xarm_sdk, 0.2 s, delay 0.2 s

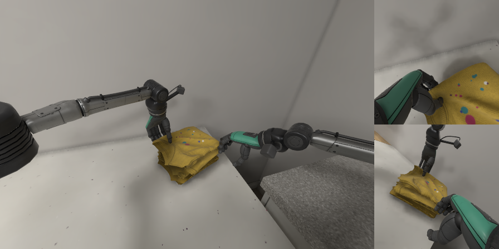R 536 -167 903, 11 25 -96, 78 57 24, 50, tips 15 15 124, 21 79 125, 4 80 125, -12 81 121, -28 82 109. L 631 58 909, -26 -33 -91, -73 -55 41, 16, tips 16 -33 123, 21 -62 125, 4 -65 125, -12 -60 121, -28 -62 109. Base. Head -2 22. Camera 172 -3 1271, 85 -3 -53, -3 -100 1
right.set_servo_cartesian([536.5, -166.6, 903.3, 165.9, -7.8, 128.3])
right.set_gripper_position(442)
right.move_thumb(14.9, 14.6, 124.3)
right.move_index(20.7, 79.4, 125.2)
right.move_middle(4.0, 79.5, 125.4)
right.move_ring(-12.0, 80.7, 121.3)
right.move_little(-27.9, 81.9, 109.0)
left.set_servo_cartesian([630.9, 58.3, 909.2, 155.5, -5.7, -50.5])
left.set_gripper_position(139)
left.move_thumb(15.9, -32.8, 123.1)
left.move_index(21.1, -61.8, 124.5)
left.move_middle(3.8, -65.2, 124.8)
left.move_ring(-12.4, -60.3, 121.4)
left.move_little(-28.0, -62.1, 109.2)
base.move(0.0, 0.0, 0.0)
head.move(-1.9, 22.0)

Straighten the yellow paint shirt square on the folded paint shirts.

right.set_servo_cartesian([536.7, -166.6, 903.1, 165.9, -7.8, 128.3])
right.set_gripper_position(440)
right.move_thumb(15.1, 14.7, 124.3)
right.move_index(20.7, 79.8, 125.2)
right.move_middle(4.0, 79.4, 125.3)
right.move_ring(-12.1, 80.5, 121.3)
right.move_little(-27.9, 81.8, 108.7)
left.set_servo_cartesian([631.7, 58.7, 911.3, 155.4, -5.8, -50.4])
left.set_gripper_position(2)
left.move_thumb(15.9, -38.1, 122.9)
left.move_index(21.1, -60.3, 124.5)
left.move_middle(3.7, -62.4, 124.9)
left.move_ring(-12.4, -58.3, 121.5)
left.move_little(-27.0, -60.6, 109.2)
base.move(0.1, 0.0, 0.0)
